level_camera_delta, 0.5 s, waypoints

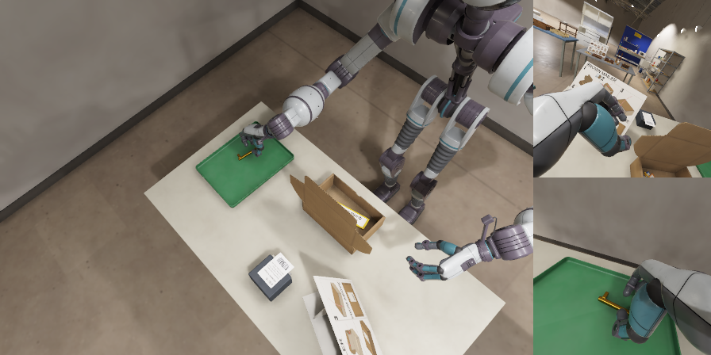R -217 1472 926, -25 94 -21, -63 0 77, 17, tips 24 32 133, 25 85 135, 9 54 93. L 339 1211 356, -70 57 44, 54 1 84, 32, tips 21 -32 153, 30 -84 155, 6 -85 154. Base. Camera 2291, -9 88 47, 100 10 0

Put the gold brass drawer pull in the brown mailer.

R489511504501502501501t500500500i500500500m500500499 L500500500500500500501t500500500i500500500m500500500 B500500500
